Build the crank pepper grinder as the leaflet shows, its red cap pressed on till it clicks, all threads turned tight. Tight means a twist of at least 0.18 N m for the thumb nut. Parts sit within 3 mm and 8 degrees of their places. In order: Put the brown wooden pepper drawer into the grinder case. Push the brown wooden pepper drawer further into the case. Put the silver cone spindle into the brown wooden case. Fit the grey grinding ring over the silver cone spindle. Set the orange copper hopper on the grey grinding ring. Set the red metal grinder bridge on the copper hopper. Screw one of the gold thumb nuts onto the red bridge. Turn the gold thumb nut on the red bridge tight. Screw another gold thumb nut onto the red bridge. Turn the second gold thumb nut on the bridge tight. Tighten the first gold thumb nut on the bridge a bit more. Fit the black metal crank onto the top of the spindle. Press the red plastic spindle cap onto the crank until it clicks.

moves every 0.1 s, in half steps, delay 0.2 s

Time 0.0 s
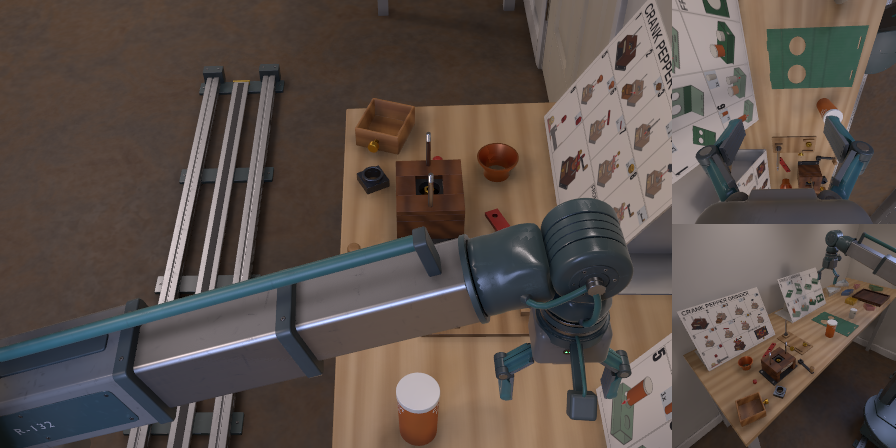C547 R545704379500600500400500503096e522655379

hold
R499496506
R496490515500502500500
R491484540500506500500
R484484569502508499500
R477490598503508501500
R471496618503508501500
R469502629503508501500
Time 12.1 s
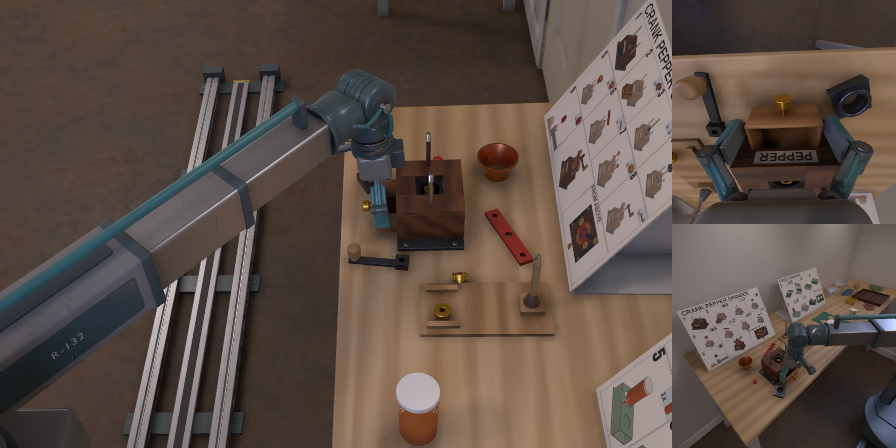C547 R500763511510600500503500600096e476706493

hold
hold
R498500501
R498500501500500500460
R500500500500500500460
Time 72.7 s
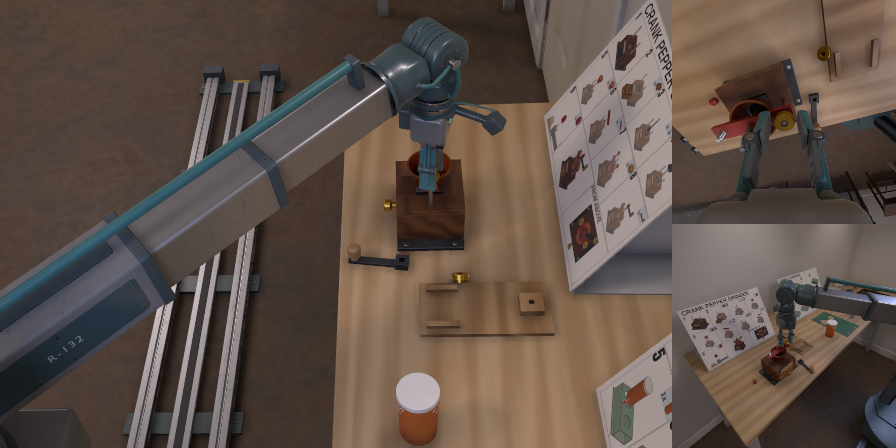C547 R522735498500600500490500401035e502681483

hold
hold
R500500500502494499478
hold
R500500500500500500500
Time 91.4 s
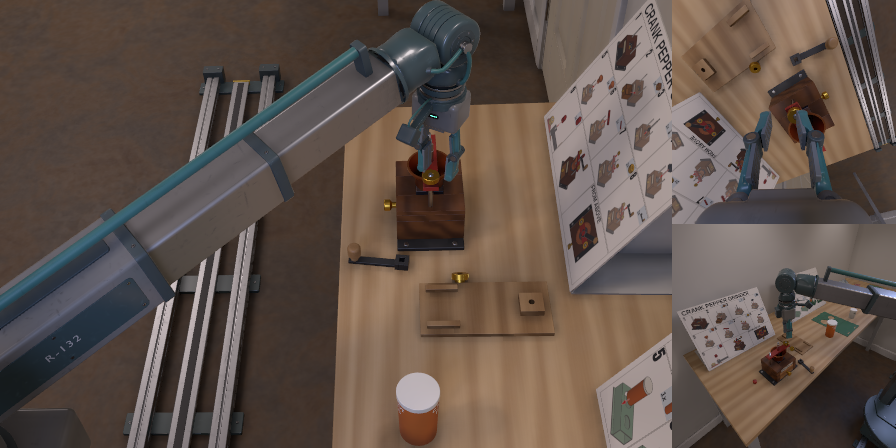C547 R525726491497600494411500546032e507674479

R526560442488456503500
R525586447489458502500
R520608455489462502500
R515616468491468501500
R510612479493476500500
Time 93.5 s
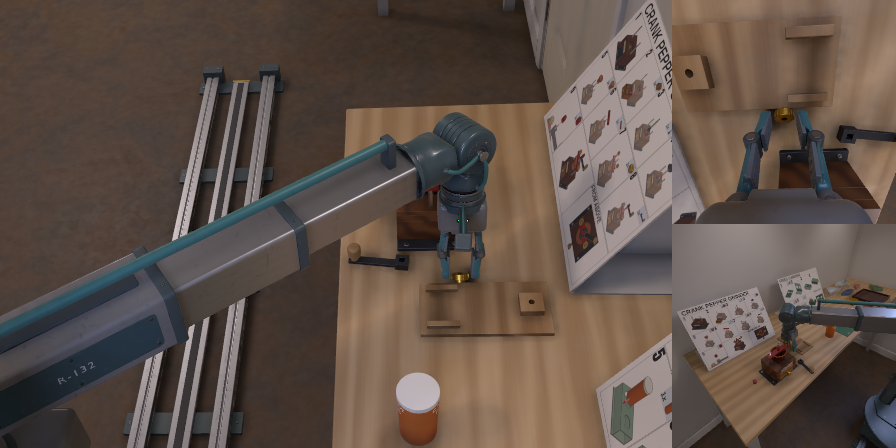C547 R531766475500598482400500505033e511709471

hold
R500502500500500500480
hold
hold
hold
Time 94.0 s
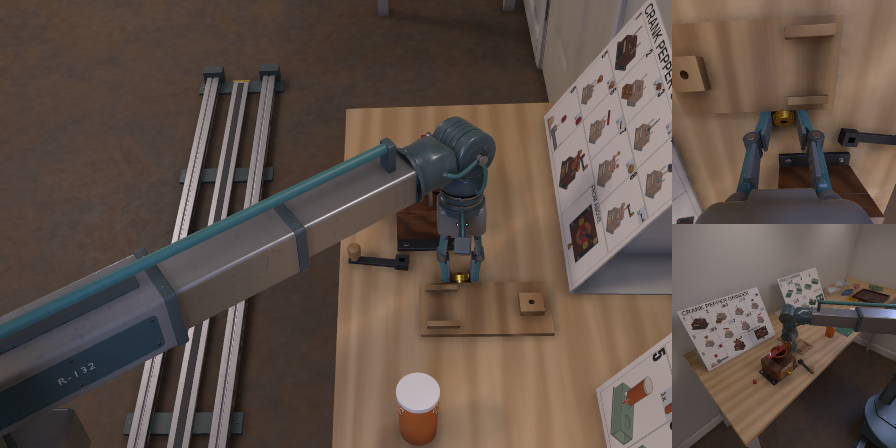C547 R531766474500598482400500505026e511710471

hold
hold
hold
hold
R499492477
R498484458503500501500
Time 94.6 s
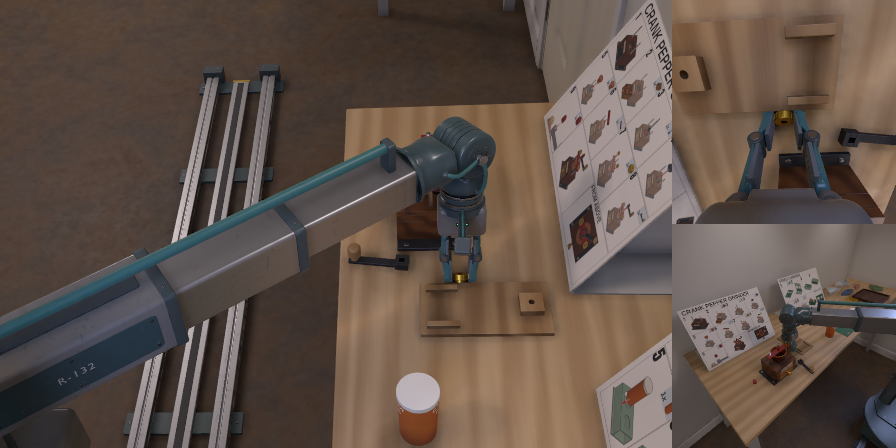C547 R531766474500598482400500505025e511710471

R502482460510500501500
R506486484522500500500
R516486509533500499500
R523484523542500498500
R527482530548500496500
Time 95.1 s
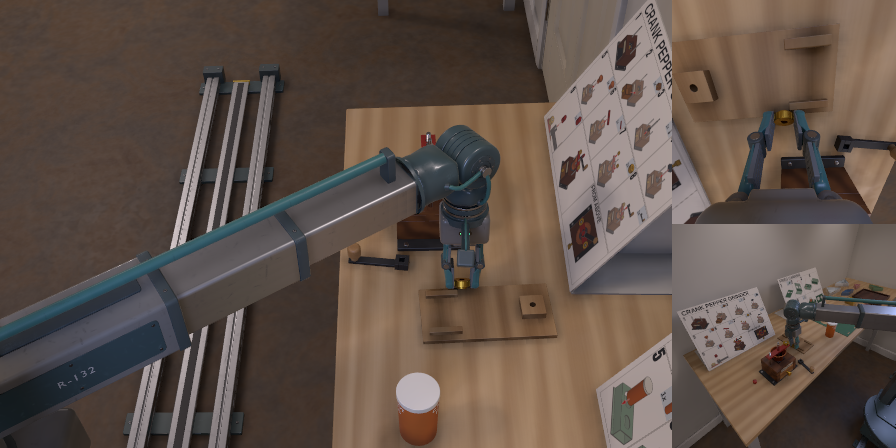C547 R532764470500600492400500505025e511707462

R528484531551500497500
R528488534551500497500
R530494533551500497500
R528508531551500497500
R526520528549500498500
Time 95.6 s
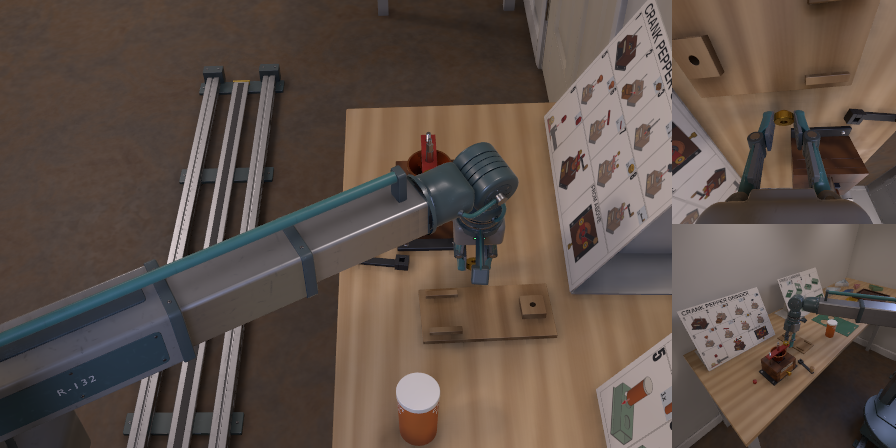C547 R538761477501596527400500504025e515706450

R518530519539500498500
R511532512528500498500
R503528505
R501518502507500500515
hold
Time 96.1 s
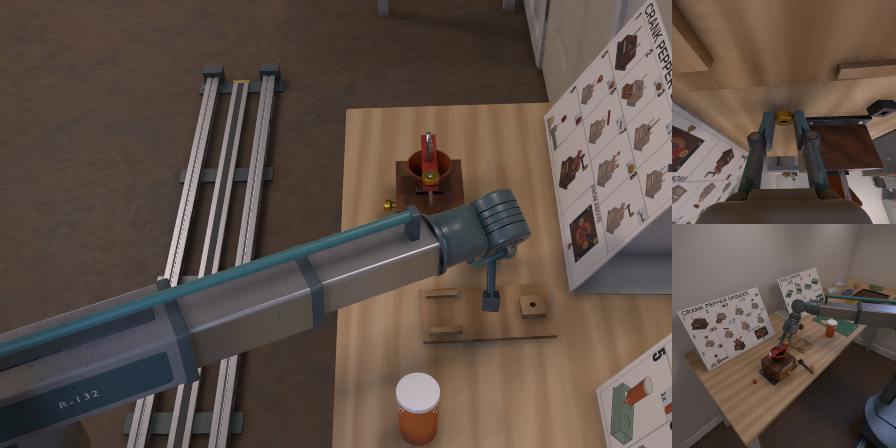C547 R541766481502586551400500504025e517716442

R500504500
hold
hold
hold
R500496500490496499500
R500492500480492499500
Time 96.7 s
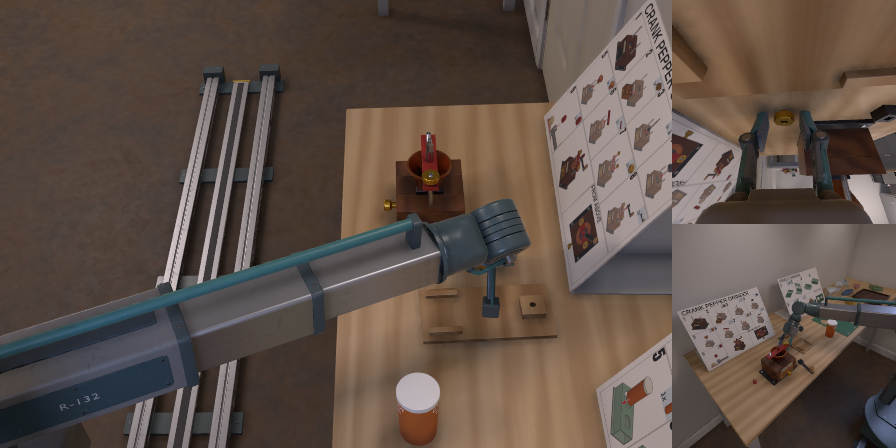C547 R541767481502585552400500504040e517717441

R499484503468486500500
R498478504462482501500
R499472506458478499500
R501470504457478497503
R501470504456476496500
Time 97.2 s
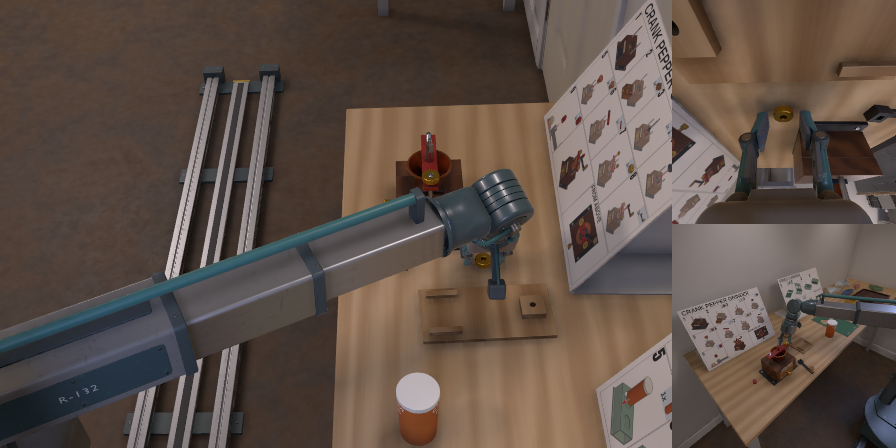C547 R541764481498594533400500495040e520710451

R501470504458478495500
R499476503461480495500
R500482500467484494500
R500488500478490496500
hold
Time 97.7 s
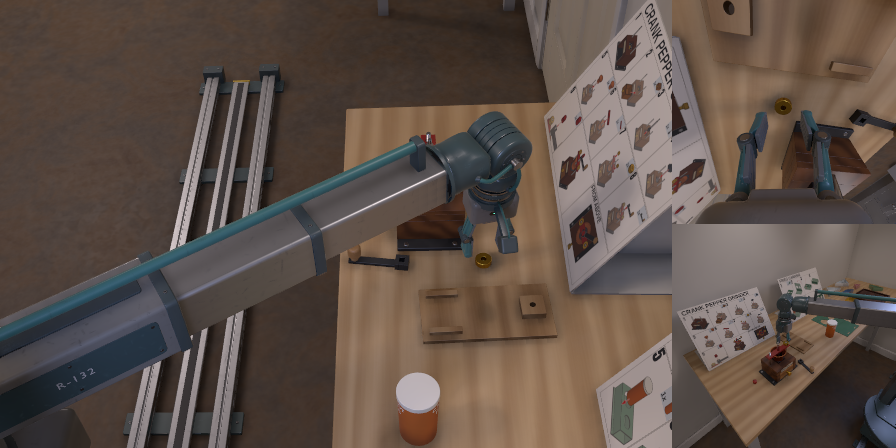C547 R541759482499600505402500479043e520702467

hold
hold
hold
R501508502
R501518502
R501534502
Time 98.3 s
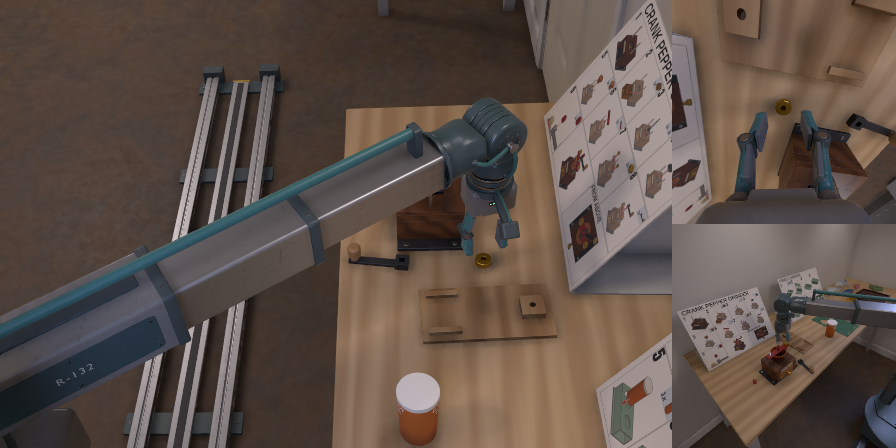C547 R541758482500600500403500477043e520702469

R500546500
R500544500
R500536500
R500522500
R500512500
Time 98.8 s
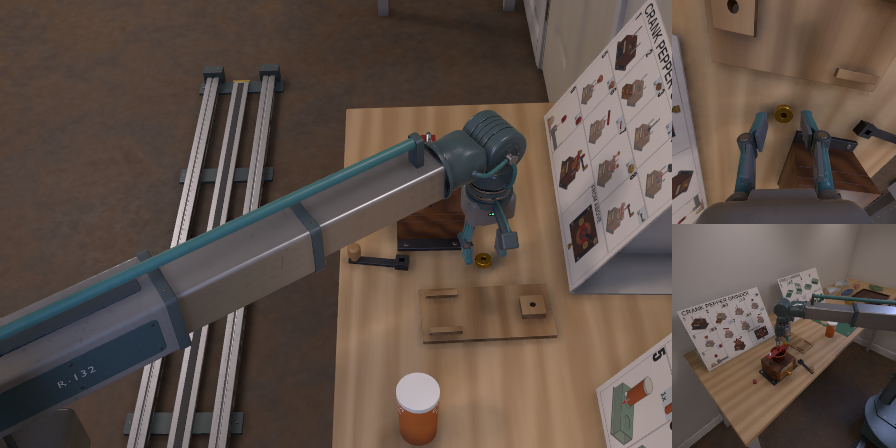C547 R541765482500600500403500477043e520709469

R500506500
hold
R500502500500500500470
R500500500
hold
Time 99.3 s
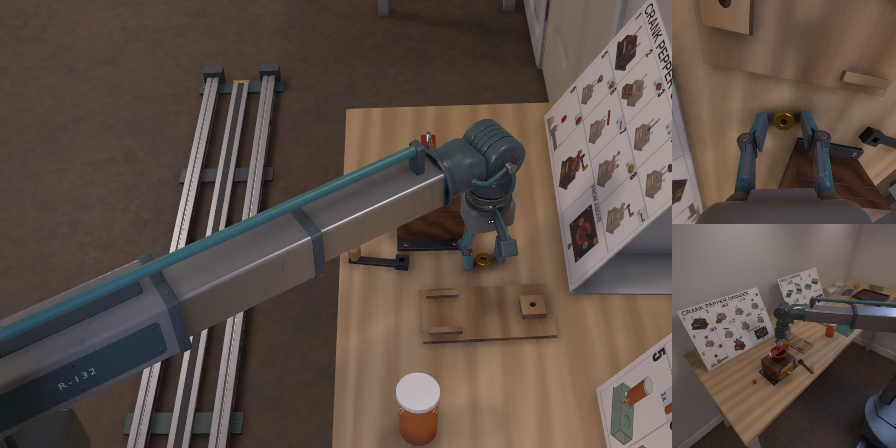C547 R541767482500600500403500477043e520710469

hold
hold
hold
hold
hold
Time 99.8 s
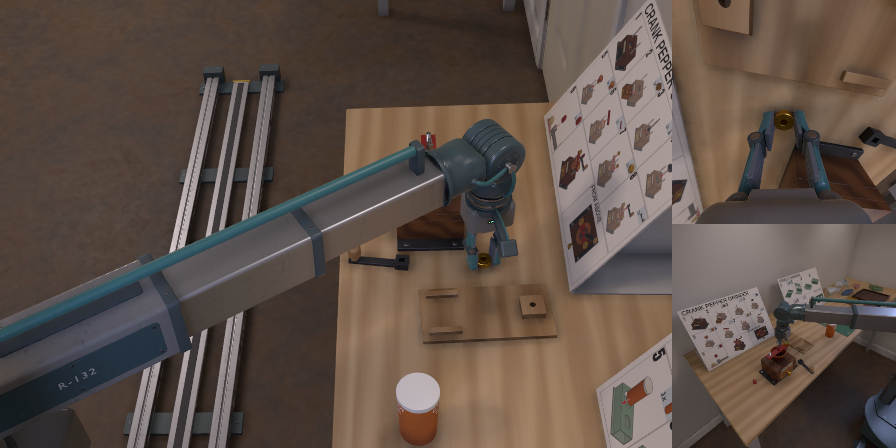C547 R541767482500600500403500477025e520710469

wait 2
R500486500
R499468503500496500500
R496436508500482500500
R491410518500466500500
R484388533500450500500
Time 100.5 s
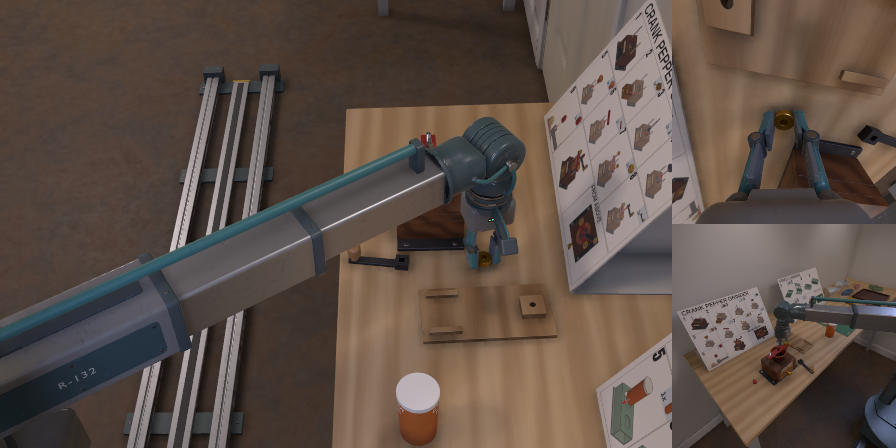C547 R541765482500600500403500476024e520706469

R478378549500438500500
R471376561500432500500
R466380571500428500500
R463384578500424500500
R461390585500420500500
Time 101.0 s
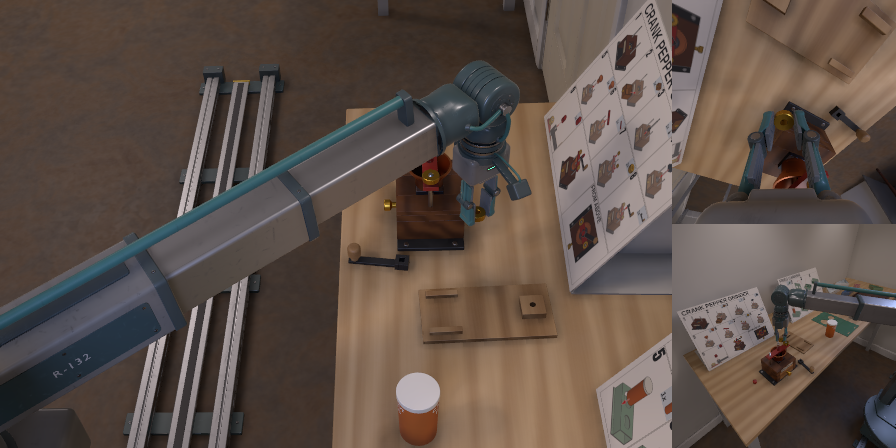C547 R537741491500600500419500441024e516685478

R458400591500416500500
R454412596500410500500
R454440596501408502500
R455472591501406502500
R464520575501416502500
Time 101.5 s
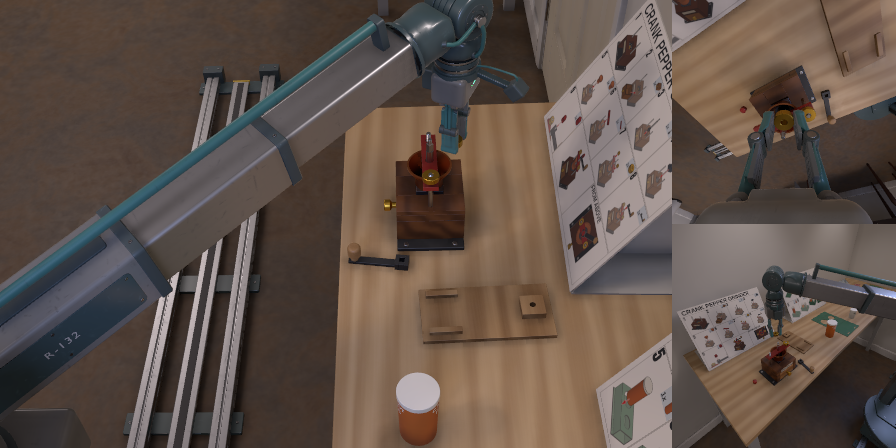C547 R529720509501600500467500406024e509667495

R475558556500430500500
R484570533500452500500
R494560516500470500500
R496536505
hold
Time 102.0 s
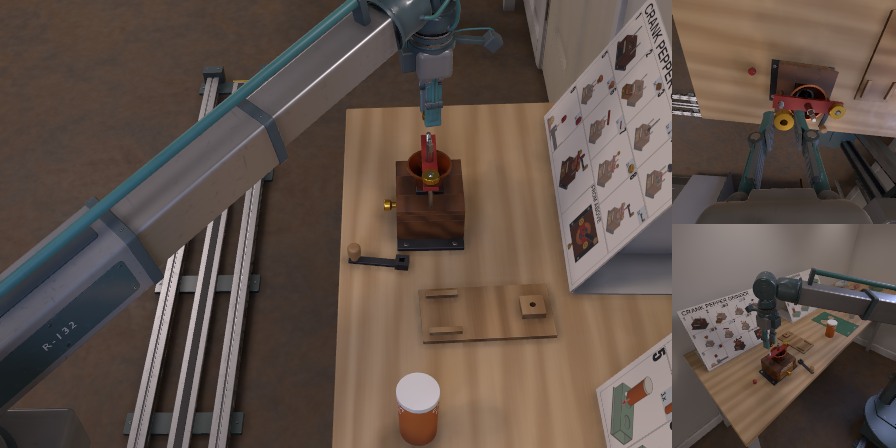C547 R522726522500600500518500402024e504674505

hold
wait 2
R500502500
R500504500
R500508500
R500508500
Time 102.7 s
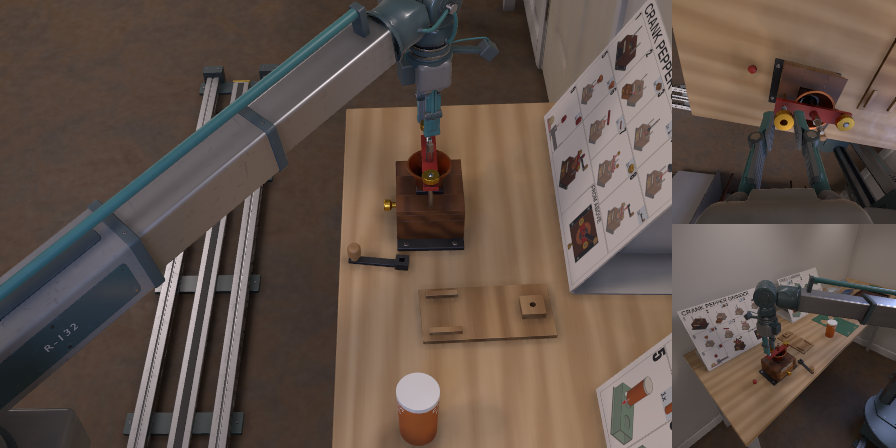C547 R522729522500600500522500402024e504676505

R500510500
R500510500
R500508500
hold
R500502500
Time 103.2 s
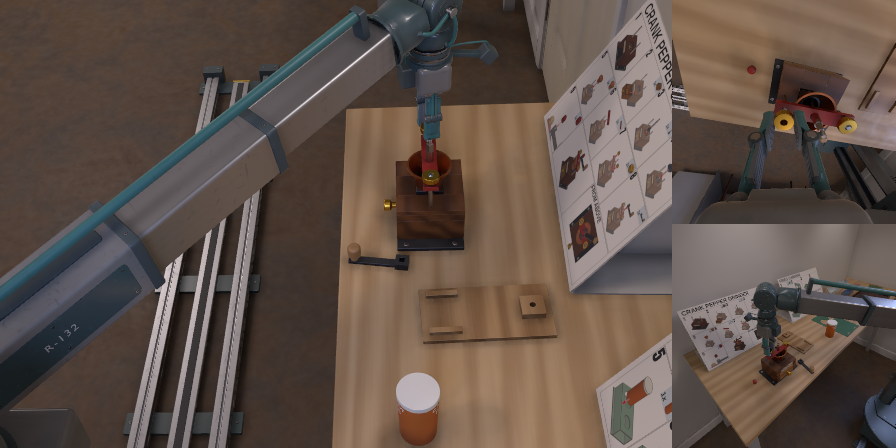C547 R522731522500600500522500402024e504678505

hold
hold
R500506500
R500512500
R500514500
R500510500500506500500
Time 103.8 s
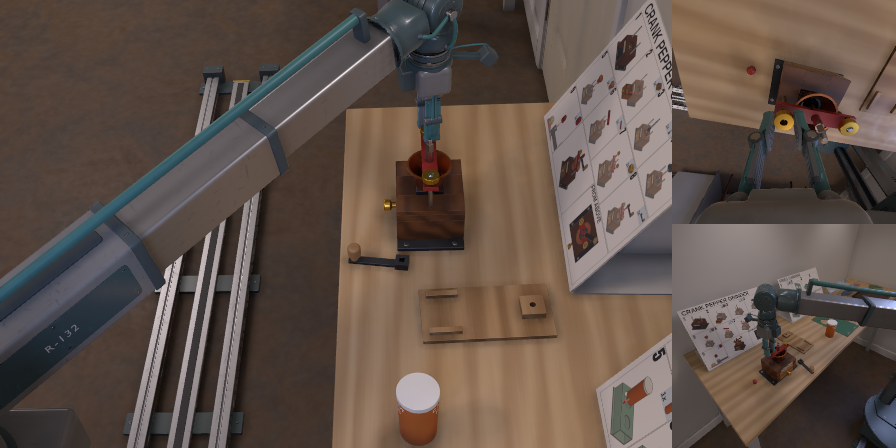C547 R522733522500600500522500402024e504679505

R500506500500544500500
R500502500500586500500
R500502500500618500500
R500502500500632500500
R498502501500636500500
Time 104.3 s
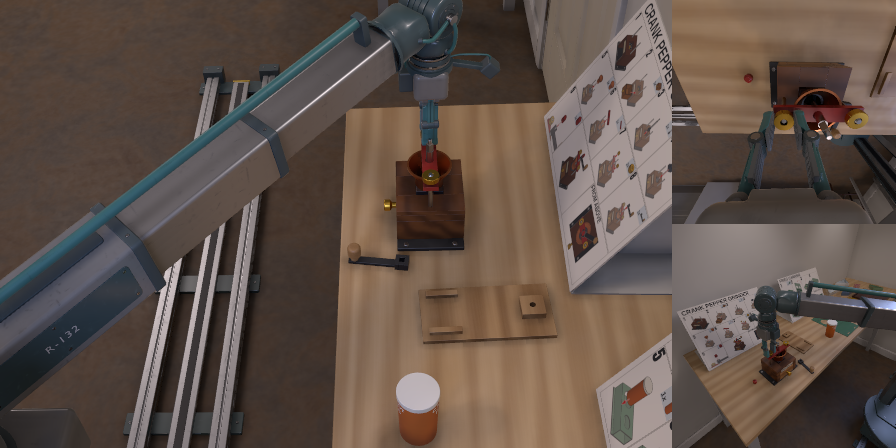C547 R522734522500600500484500401024e504680505

R498502501500638500500
R498502501500640500500
R500502500500640500500
R500502500500640500500
R500502500500638500500
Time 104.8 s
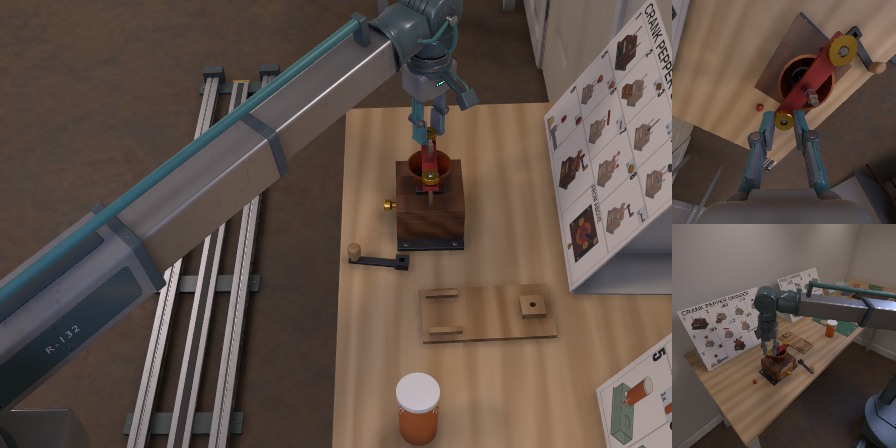C547 R522734522500600500409500459024e504680505

R500502500500638500500
R498502501500638500500
R498502501500638500500
R498502501500638500500
R500502500500640500500
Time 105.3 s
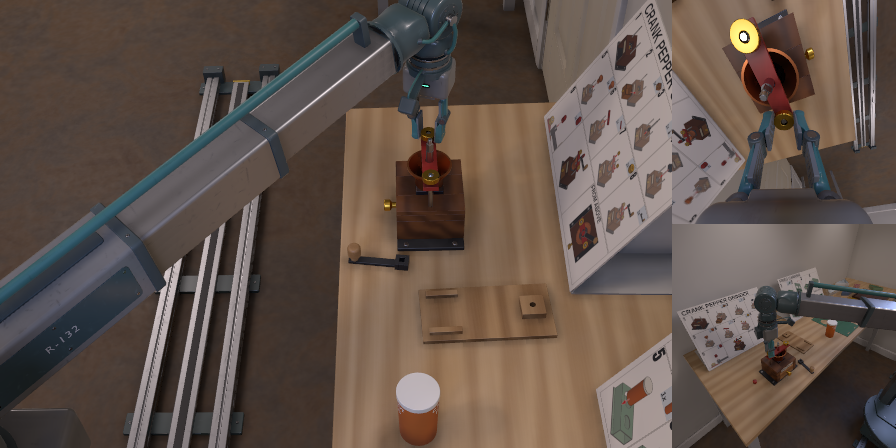C547 R522734522500600500416500554024e504680505

R500502500500640500500
R500502500500640500500
R500502500500638500500
R498502501500638500500
R498502501500638500500
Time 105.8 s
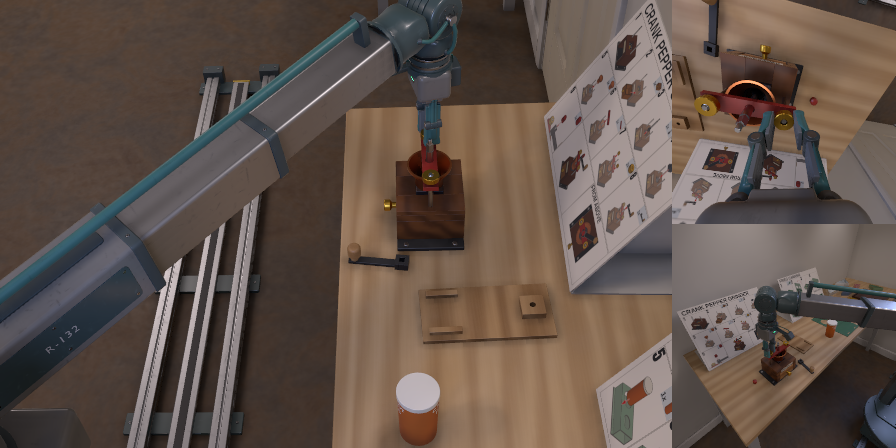C547 R522734522500600500500500600024e504680505

R500502500500638500500
R500502500500638500500
R500502500500640500500
R500502500500640500500
R500502500500640500500
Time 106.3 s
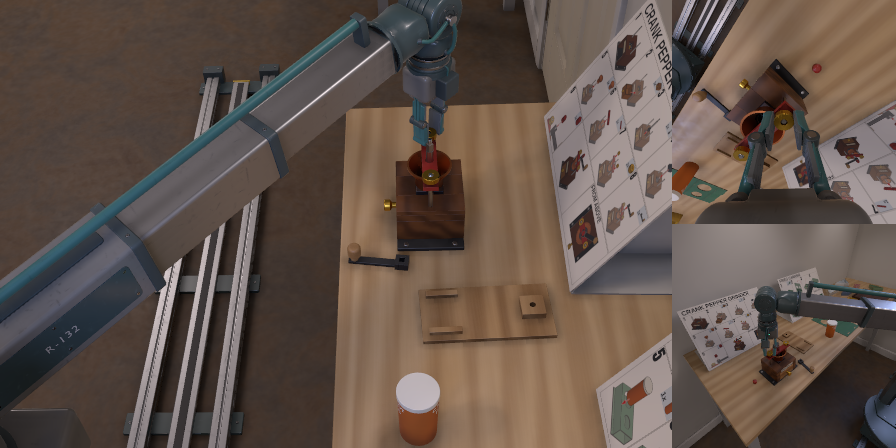C547 R522734522500600500583500555024e504680505

R498502501500638500500
R498502501500638500500
R500502500500632500510
R500502500500594500500
R500502500500552500500
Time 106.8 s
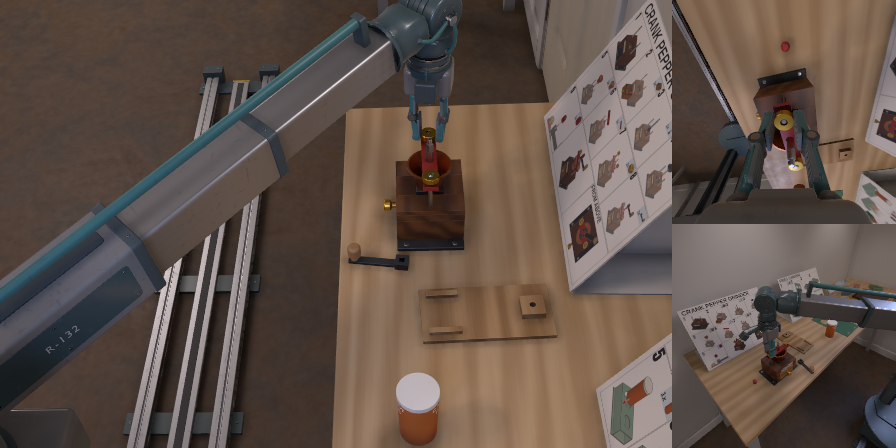C547 R522734522500600500592500461024e504680505

hold
hold
hold
hold
hold
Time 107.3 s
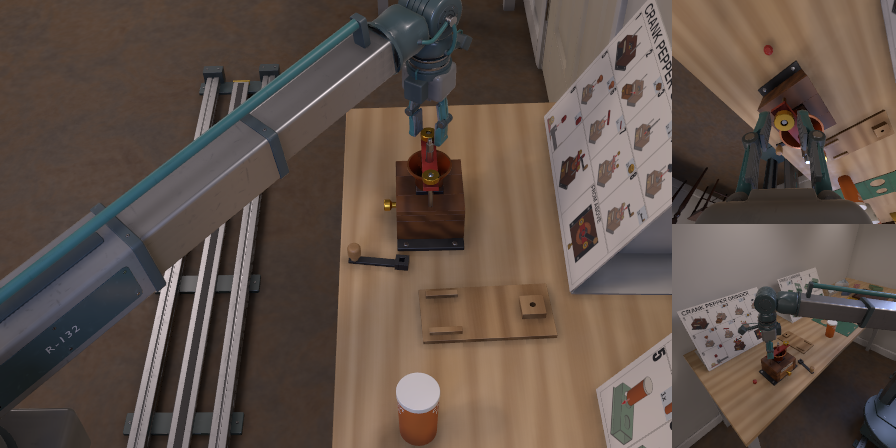C547 R522734522500600500581500441034e504681505

R500500500500454500500
R500500500500408500500
R500500500500374500500
R500500500500362500500
R500500500500358500500
R500500500500358500500
